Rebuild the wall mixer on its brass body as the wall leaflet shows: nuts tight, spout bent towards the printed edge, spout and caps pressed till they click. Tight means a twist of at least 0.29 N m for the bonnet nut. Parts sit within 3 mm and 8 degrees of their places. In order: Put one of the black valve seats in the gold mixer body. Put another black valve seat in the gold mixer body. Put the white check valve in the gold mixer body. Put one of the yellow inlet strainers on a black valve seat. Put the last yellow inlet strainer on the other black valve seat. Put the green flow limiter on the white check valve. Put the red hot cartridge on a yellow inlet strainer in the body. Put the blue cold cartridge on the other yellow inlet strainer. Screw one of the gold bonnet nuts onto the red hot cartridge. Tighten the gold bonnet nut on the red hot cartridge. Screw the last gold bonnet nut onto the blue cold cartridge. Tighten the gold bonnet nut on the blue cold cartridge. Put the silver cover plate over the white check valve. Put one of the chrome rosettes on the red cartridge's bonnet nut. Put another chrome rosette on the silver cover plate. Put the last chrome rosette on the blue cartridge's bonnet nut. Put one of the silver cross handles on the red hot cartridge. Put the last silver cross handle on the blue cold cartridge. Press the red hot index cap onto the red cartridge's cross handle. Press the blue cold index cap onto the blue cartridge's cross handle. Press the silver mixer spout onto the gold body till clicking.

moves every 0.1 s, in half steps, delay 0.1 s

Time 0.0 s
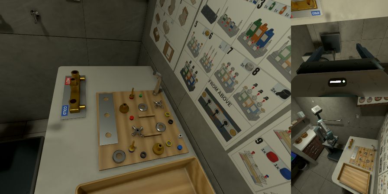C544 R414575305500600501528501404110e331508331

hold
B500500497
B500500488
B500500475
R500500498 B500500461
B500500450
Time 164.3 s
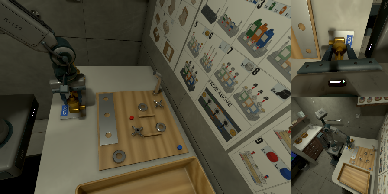C544 R446626353500600500402500479044e394508316

R498504498500546500500
R498504498500524500500
hold
hold
R498502500
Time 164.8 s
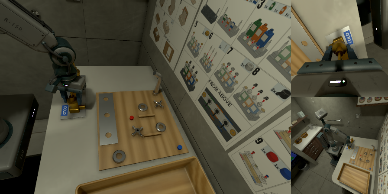C544 R446626353500600500400500505045e394508316

R498500500500504500511
hold
hold
hold
R500496498
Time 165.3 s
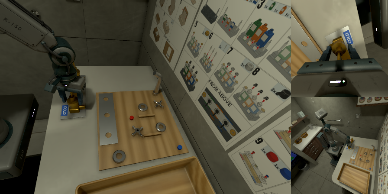C544 R446626353500600500400500507056e393508316

R500478498
R502456500
R502428500e416500549
R512410498500496500509e418506547
R542410496502488500500e471504521
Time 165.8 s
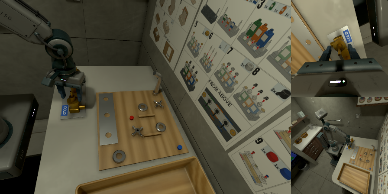C544 R446615353500600500400500507057e377508325

R576428491500482500512e541498482
R597466486500478502500
R599500486500478502500
R599530488500478500508
R598558490500478498500
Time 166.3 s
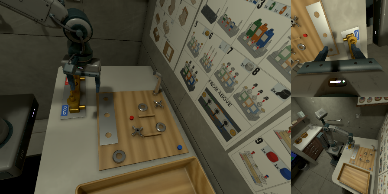C544 R469605350500600500401500487085e402510309

R584582493500480500500
R552592496500486500500
R524586499
R504566500e547528486
R500542500e533522483
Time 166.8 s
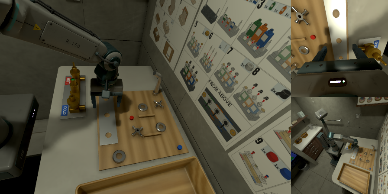C544 R482624349499600501403499477085e428521299

R500520500e514512489
Re504502498
hold
hold
R500516498
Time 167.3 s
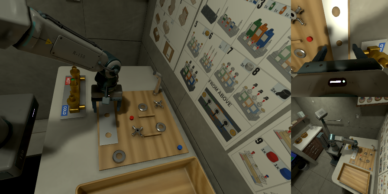C544 R482628350500600501403500477085e430522297

R502532498
R502538498
R500532498e520516491
R498524500500498498500e519516485
R500516500e515514485
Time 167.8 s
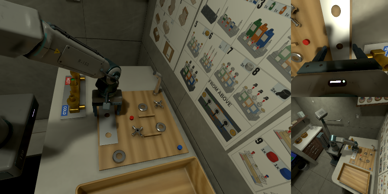C544 R482636349500600501403500477085e435526296

hold
hold
hold
R500500500500500500477
hold
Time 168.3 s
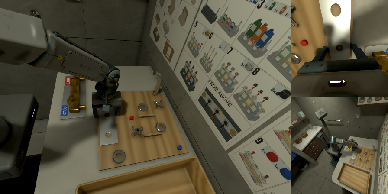C544 R482637349501600501403501477084e436527295

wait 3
R500500500500500500490
hold
hold
R498482502
R496462508
R483448527
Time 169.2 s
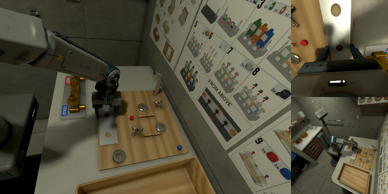C544 R482633350501600501403501477070e434525295

R468442551500498500500
R457436572
R451430582500496500500
R447430586
R449432584502496502500
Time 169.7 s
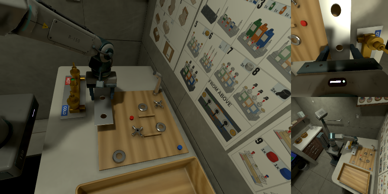C544 R472618365501600500403501475070e425519303

R455440574
R464448563500496500500
R472462547
R481474531
R491488514
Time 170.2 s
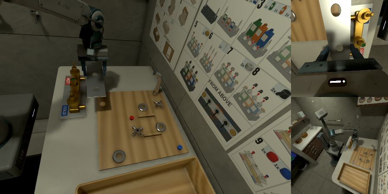C544 R461605383501600501404501472070e422516310

R496496504
hold
R500498500
R498498498
R482500493
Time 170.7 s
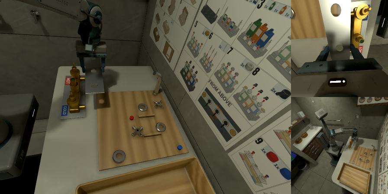C544 R461604383500600501404501472070e421516310

R460500488
R441500486
R427502481
R423504479
R427510481e426480503
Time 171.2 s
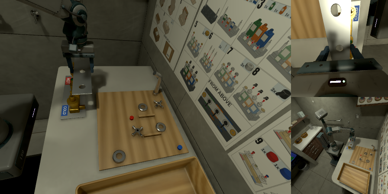C544 R445606379501600501404501472070e404510310

R452528488e466492507
R480542493498500502500
R494540498
R498528502
R500522498
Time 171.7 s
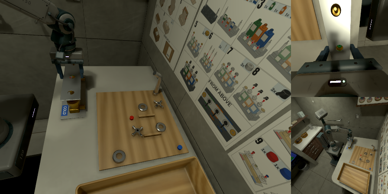C544 R439614377500600499404500472070e402509312

R502522500
R502528500
R502538500
R500540500
R500538500
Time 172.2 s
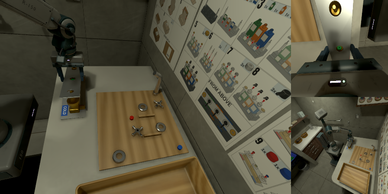C544 R439617377500600499404500472070e407510313

R502534498502500500490
R502530496500500500490
R500528496500500500490
hold
hold
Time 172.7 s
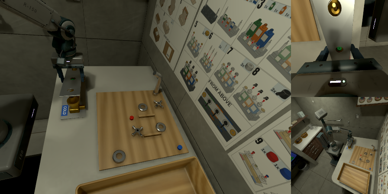C544 R439618377501600500404501472070e407510313

hold
R500514496
R502504494
R502502494
R502502496
R502500498
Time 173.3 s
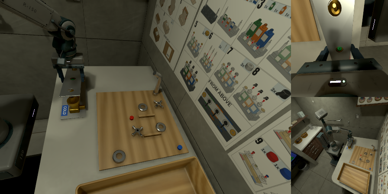C544 R439618377501600500404501472070e406510312

R502500500
R500500500
R498500500
R496500498
hold
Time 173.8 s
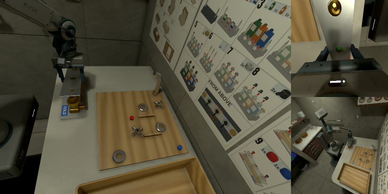C544 R439618377501600500404501472070e406510313

R500500496
R500500496
R502500496
R502502496
R502508496
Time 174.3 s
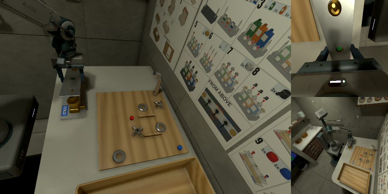C544 R439618377501600500404501472070e406510312

R502514498
R502520498
R500526498
R500528498
hold
hold
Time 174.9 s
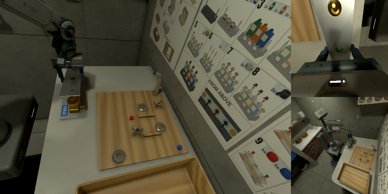C544 R439618377501600500404501472070e407510313

R502514496
R504504496
R504502496
R504502498
R502502500
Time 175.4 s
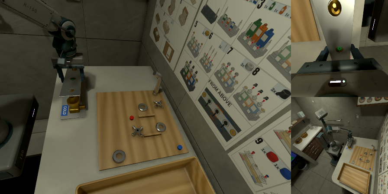C544 R439618377501600500404500472070e406511312

R500502502
R498502502
R496502500
R496500496
hold
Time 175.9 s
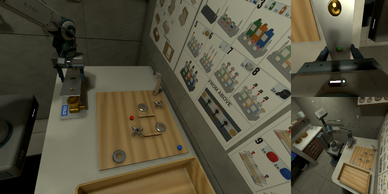C544 R439618377501600500404501473070e405510313

R500500494
hold
R502500494
R504502496
R502508496
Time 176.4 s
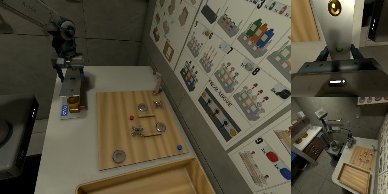C544 R439618377501600500404501472070e405510312

R502514498
R500520498
R500526498
R500528498
hold
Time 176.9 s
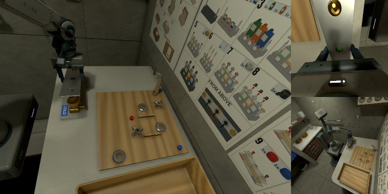C544 R439618377501600500404501472070e407510313

hold
R500514498
R500502498
R500496498502500500500
R500492498506500502500
R500490500508500504500
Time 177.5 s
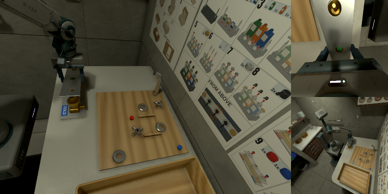C544 R439618377501600501404501472070e404510312

R500490500512500504500
R500492500514500507500
R500492500516500507500
R500494502516500509500
R500494500514500507500
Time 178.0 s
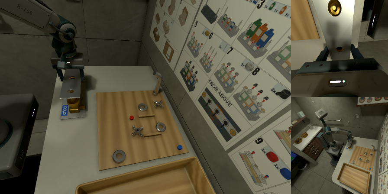C544 R439616378494599514404498473070e405511305

R498496500510500504500
R500498500508500504500
hold
hold
hold
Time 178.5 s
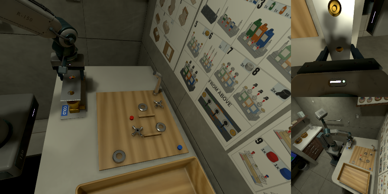C544 R439616377491598520404497472070e408512301

hold
R500504498500500496500e500500498
R502508498500502496500e498500500
R500510498
R500510500500500498500
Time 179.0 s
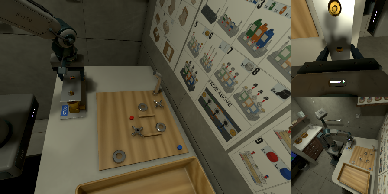C544 R439617377493598520404499473070e408512301

R500506500
hold
hold
R500504500
R500510500
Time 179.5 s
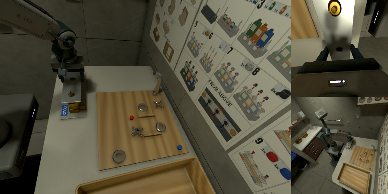C544 R439618377494598520404499473070e408512302

R500516500
R500520500
R500520500
R500518500
R500514498
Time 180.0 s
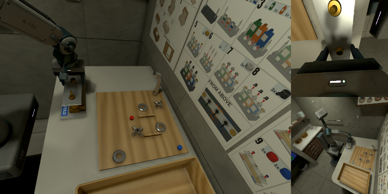C544 R439623377494598520404499473070e411512304

R500510498
R500504500
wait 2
R500500500
R500502500500500500511
hold
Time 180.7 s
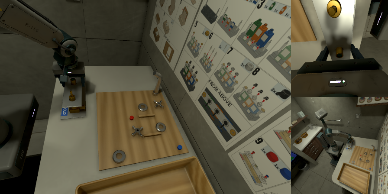C544 R439625377494598520404500473070e412513304

hold
hold
R500496500
R500482500
R502462500
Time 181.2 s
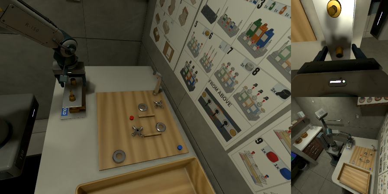C544 R439623377494598520404499473081e410512304

R506440498500498500500e471494477
R516428497500492500497
R550440492496472500500
R587466487494452498497e577528483
R611498486492440498500e617548483
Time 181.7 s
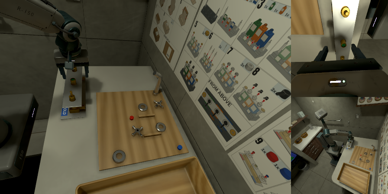C544 R452609376491598516413500450076e413514298

R617520483492436496500
R617530483492436494500
R619530483492436492495
R621530483494436492500
R621530485496434492500
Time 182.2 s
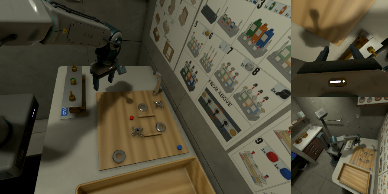C544 R480615372490599505450500413071e443532297

R621528485496434492500
R619528485496436490495
R619528485498436490500
R615526486500438490500
R600524490500446492500
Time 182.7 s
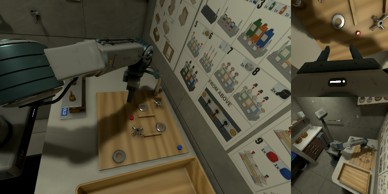C544 R511622368496600500506500400066e460551300

R580524491500458494500
R550526496502472494500
R524526499502486496500
R506516498
hold
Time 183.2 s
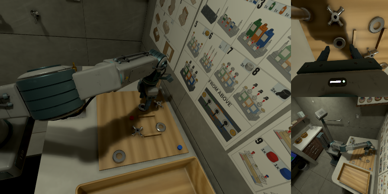C544 R523628367499600500528500404066e465559302

R500500500
hold
R502502500
R502514500
R502528500502500500500
R502534502
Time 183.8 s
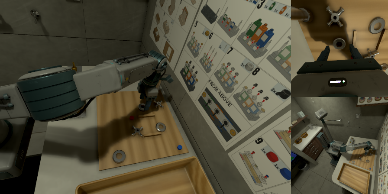C544 R523630367500600500528500404066e466560302

R500530500
R500520500
R500512498
R500506498
hold
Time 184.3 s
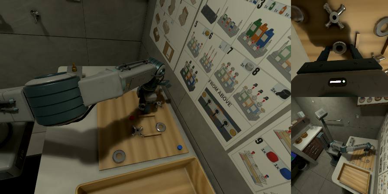C544 R523636367500600501528501404066e467563302

hold
R500500502500500500477
hold
R500500500
hold
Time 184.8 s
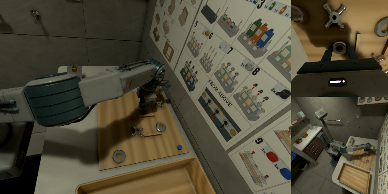C544 R523636367500600501528501404047e467563302

hold
hold
R496482500
R490464504
R461458515
R433464527
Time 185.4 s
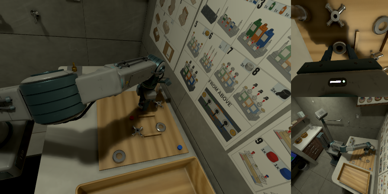C544 R520630368500600501528501404047e465559301

R409464537
R394462542
R388462542
R386464544
R386462544
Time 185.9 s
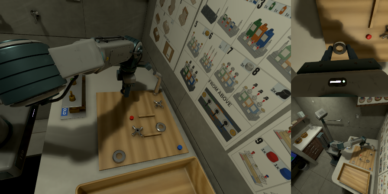C544 R493621379500600500528500404047e456545301

R384462546
R384462546
R386462546502500500500
R388462546
R386462544e465466525
